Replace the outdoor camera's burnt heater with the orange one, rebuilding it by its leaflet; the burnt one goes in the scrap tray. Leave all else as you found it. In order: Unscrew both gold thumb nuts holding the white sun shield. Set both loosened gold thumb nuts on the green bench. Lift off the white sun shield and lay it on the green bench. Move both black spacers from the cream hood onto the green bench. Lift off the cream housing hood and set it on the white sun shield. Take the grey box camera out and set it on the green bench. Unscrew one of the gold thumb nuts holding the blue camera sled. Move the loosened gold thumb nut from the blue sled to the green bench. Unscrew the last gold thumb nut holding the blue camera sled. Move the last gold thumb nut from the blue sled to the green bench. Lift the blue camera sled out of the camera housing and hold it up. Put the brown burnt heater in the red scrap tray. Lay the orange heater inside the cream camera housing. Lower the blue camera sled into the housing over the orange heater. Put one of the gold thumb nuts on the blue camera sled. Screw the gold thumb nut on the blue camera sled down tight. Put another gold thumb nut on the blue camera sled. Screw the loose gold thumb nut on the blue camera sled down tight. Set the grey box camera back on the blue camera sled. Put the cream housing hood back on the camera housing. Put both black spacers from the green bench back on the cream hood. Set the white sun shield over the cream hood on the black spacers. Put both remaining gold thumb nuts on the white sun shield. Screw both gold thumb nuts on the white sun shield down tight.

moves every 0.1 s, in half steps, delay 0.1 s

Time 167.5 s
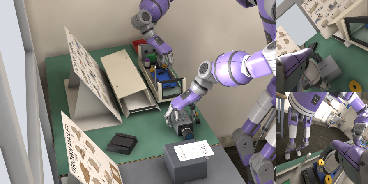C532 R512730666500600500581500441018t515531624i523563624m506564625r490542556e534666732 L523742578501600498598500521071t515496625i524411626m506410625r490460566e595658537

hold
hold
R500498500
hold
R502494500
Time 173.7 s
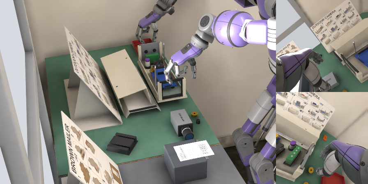C532 R496716713499600500400499493033t515523625i524570625m507571625r490540566e569657771 L525704593500600500597500523075t515498625i524408626m506408625r490460566e595640540

R505436409502528499500
R507474384502526499500
R508494372500522500500
R508500370500522500500e398486393
R509504375500522500500e408486384
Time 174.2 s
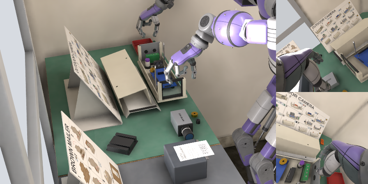C532 R497705687500600500401500515033t515523625i524570625m507571625r490540566e545652752 L524704593500600499597500523075t515498625i524408626m506408625r490460566e595640540

R508512381500524500500e420494376
R506548405500522500500e441520392
R505584437500520500500e462542417
R501590469500516500500e481546452
R500580490500510500500e491542475
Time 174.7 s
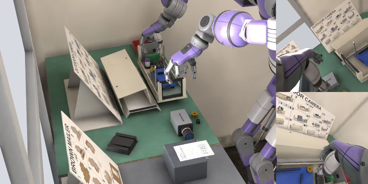C532 R499719662500600501407500536033t515523625i524570625m507571625r490540566e532657727 L524704593500600499597500523075t515498625i524408626m506408625r490460566e595640540

R500556500498504501500e498530491
R501542502
R500532502
R500524502500500500500
R500520500
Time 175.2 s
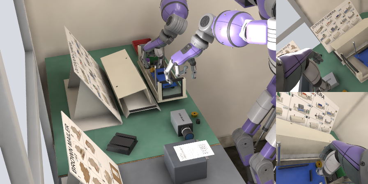C532 R499729662500600500407500537033t515523625i524570625m507571625r490540566e532663726 L525704593500600500597500523075t515498625i524408626m506408625r490460566e595640540

R500516500
hold
hold
hold
Rt500505500i500496500m500495500
R500500500500498500500
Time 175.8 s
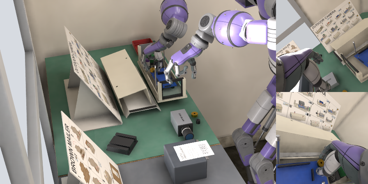C532 R499732663500600500407500537031t515524625i524570625m507570625r490540566e532664726 L524704593500600500597500523075t515498625i524408626m506408625r490460566e595640540

Rt500505500m500495500
R500500500500498500500t500505500i500496500m500495500
R500500500500498500500t500505500m500495500
R500500500500498500500t499500500i500496501m500495500
Ri500496500m500500499
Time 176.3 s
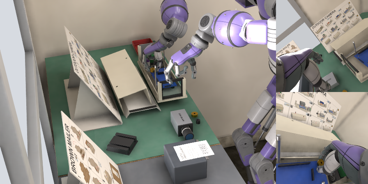C532 R499731663500600500407500536021t515528625i524564626m507563626r490540566e532664726 L525704593500600500597500523075t515498625i524408626m506408625r490460566e595640540

Rt500503499i499500500m500498499
Rt501515496i499496498m499494497r500500499
Rt502524492i498492497m499489496r500500497
R500500500500496500500t502524492i499490497
R500498500500474500500t503522493r500500497
R498498500500452500500r500500497e514484538
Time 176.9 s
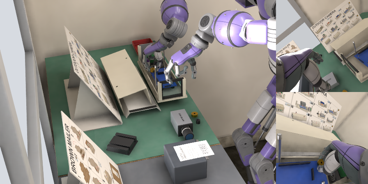C532 R499732662500600500405500533017t515531624i524563625m506562625r490540563e532664728 L525704593500600500597500523075t515498625i524408626m506408625r490460566e595640540

R498498500500442500500t502521493m500490496
R498500500500438500500t501523492i498490497m500490496r500500497
R498500500500436500500t500526490i498488496m500489495
R500498500500436500500t501528488i497487495m500487494r500501497e522484544
R498498500498432500500t501530488i497486495
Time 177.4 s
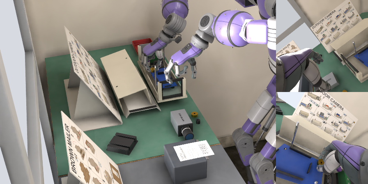C532 R499732663500600501402500480016t517531624i524563625m506561625r490540559e537661740 L525704593500600500597500523075t515498625i524408626m506408625r490460566e595640540

R498500500498428500500t501529488r500501498
R500500498500424500500t500526490i498488496m499488495r500501498e515476524
R502500499500420498500t500529488i498486495m499487494e504458507
R500500498500426498500r499501499
R500500500498434500500
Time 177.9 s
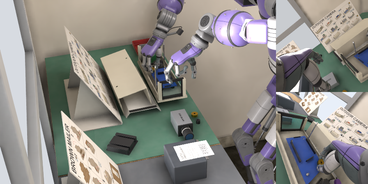C532 R499732663501600501435501424016t516531624i524563625m505561625r490542556e540653745 L524704593500600500597500523075t515498625i524408626m506408625r490460566e595640540

R498500500500442502500r500501500
R499500498500442500500e497528497
R499500498500434500500e499562498
R498500500500424500500e496576489
R500498500500414500500
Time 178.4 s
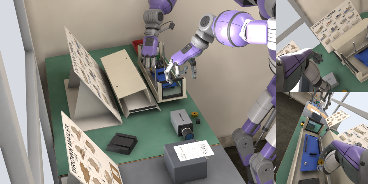C532 R499732663499600501492501400015t517531624i524563625m505561625r490543556e540661743 L525703593500600499597501523075t515498625i524408626m506408625r490460566e595639540

R500500498500404498500
R500500498500394498500
R500500498500386500500
R500498498500392500500t499528488e465506397
R502498499500430498500
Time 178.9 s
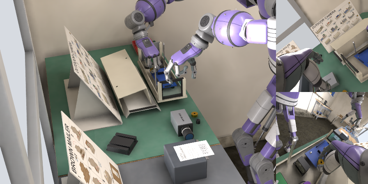C532 R499732663499600499567500426015t517532624i524563625m505561625r490543556e532668724 L524704593500600499597500523075t515498625i524408626m506408625r490460566e595640540

R502498499502470499500
hold
hold
R502498499502502500500t498522492i498489496m500490496
R502498499502504500500t499508498i499496499m500497499
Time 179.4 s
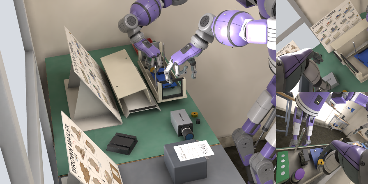C532 R499731663500600500582500443015t516531624i524563625m505561625r490543556e530668720 L524704593500600499597500523075t515498625i524408626m506408625r490460566e595640540

R502498499500504500500t500499500i500501500m500501500
R500498500500512500500i500502500m500501500
R500498500500548500500t500499500i500502500m500502500
R500500500500586500500t500499500i500502500m500502500e527492585
R501500502500608500500t500495499i500505500m500506500r500499502
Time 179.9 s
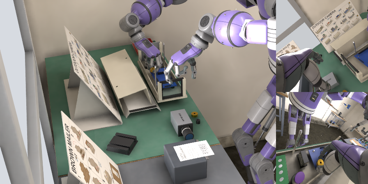C532 R499731662499600500566501425021t516528625i524565625m505563625r490543556e533668729 L524704592500600500597500523075t515498625i524408626m506408625r490460566e595640540

R503500503500614500500t500496499i500504500m501505500r500499505
R502498500498600500500t499497500i499502500m501504500r500497506e536472572
R500498500498586500500r500498506e524460547
R500500500498580500500t499500500r500499505
R502502500498572500500t500501500
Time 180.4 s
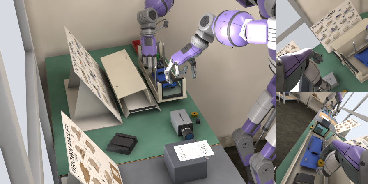C532 R499731663500600501484501401030t515523624i524569625m506569625r490540563e540660745 L524704593500600500597500523075t515498625i524408626m506408625r490460566e595640540

R502500499498568500500t500501500r500500502e510488517
R502500499500568500500e511518515
R502502500500576500500e512554509
R498500501500590500500e505562497
R496498501500600502500
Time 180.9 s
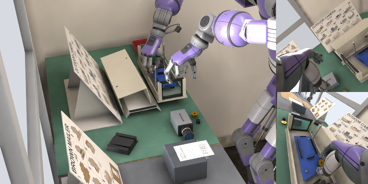C532 R500731663501600501422501437029t515524624i524569625m506569625r490540566e543666747 L524703593500600500597500523075t515498625i524408626m506408625r490460566e595639540

R497498497500610502500
R497498497500614502500
R498500500502616500500e459524412
R500500500502596500500t500505500i500496500m500495500e464510419
R500500500502552500500
